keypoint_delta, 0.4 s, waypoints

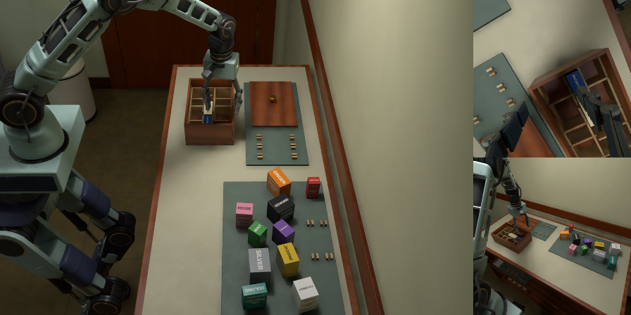R -40 931 1165, 1 100 0, -98 1 21, 80. Base. Camera 1077, 0 71 71, 100 -1 0

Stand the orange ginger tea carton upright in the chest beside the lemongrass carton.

R582507382483501456515500545 B500500500
